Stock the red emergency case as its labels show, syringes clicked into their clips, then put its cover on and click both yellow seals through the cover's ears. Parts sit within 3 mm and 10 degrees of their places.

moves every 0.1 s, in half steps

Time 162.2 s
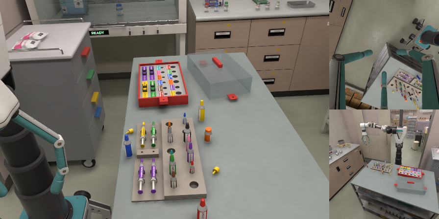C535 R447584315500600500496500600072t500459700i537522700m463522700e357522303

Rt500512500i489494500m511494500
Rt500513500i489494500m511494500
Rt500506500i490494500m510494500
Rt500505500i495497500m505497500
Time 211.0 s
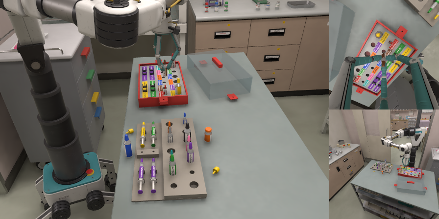C535 R497628505499600500401499488011t500486698i509506699m490505699e470554421

R497572502
R497544500
hold
R497504502
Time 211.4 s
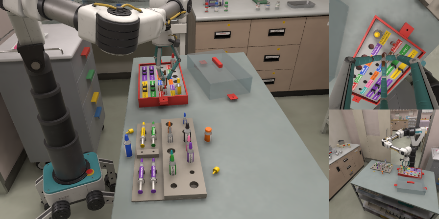C535 R497638506499600500401499488011t500487698i509506699m490505699e470558422

hold
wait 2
R494504499
R492510499500500497500
R492516499
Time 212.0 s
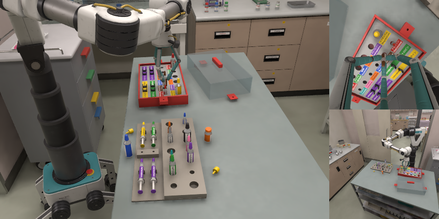C535 R497639506500600500401500488011t500487698i509506699m490505699e469559421

R493518501
R496522501
R497526502i487491494m513492495
R498518501
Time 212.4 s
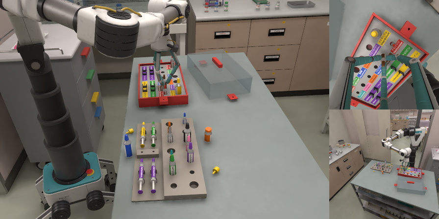C535 R496642505501600500401501488011t500486698i509506699m490505699e469560421

R498508501
hold
hold
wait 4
R497498500
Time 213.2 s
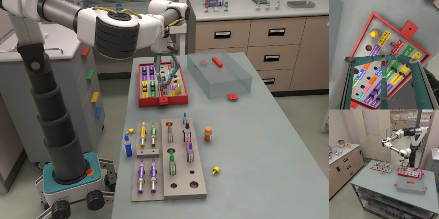C535 R496644505501600500401501488011t500486698i510505699m491505699e469561421

hold
hold
hold
Rt500506498i493496497m507496497
R497496502t500501500i500500501m500500501
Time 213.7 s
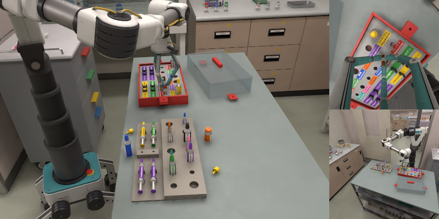C535 R496644505501600501401501488011t500486698i510506699m490505699e469561421

R497494502t500499500i501500500m499500500
R497490502t500498500i501500500m499500500
R497474502t500498500i502501499m498501499
R497450500t500497500
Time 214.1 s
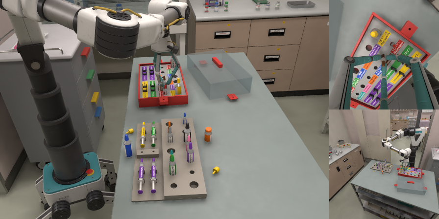C535 R496643505501600500401501488015t500484699i511506699m489506699e469560421

R499420498t500498500m498501500e500466490
R499402488i503502500m496502500e496456482
R501410459500504500500i503502501
R501434423498506501500t500500501m497502501
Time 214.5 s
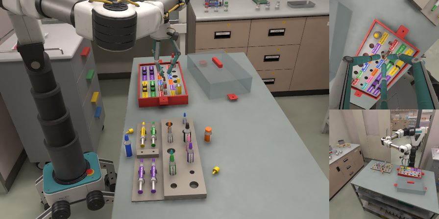C535 R496629503501600501401501488022t500482699i515509699m485508699e468554418

R503464394498508501500t500499501
R505484379498508501500i501500500
R505494377500510500500
R507498375500510500500
